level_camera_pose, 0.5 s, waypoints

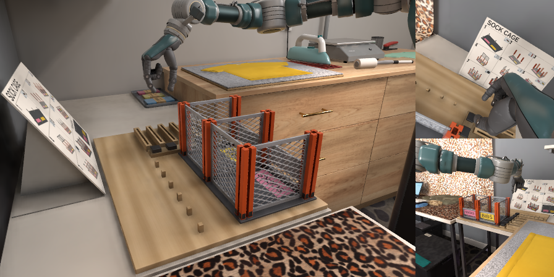R -125 187 805, 8 98 -17, -91 0 -42, 18, tips 15 23 124, 15 69 125, 6 44 74, -10 40 66, -21 39 60. Base. Camera 401, 0 39 92, 100 1 0
R469547451508598483409500458018t500500500i500500500m500500500r500500500l500500500 B500500500

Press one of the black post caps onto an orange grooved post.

R461572455509598482409500458019t500501500i500502500
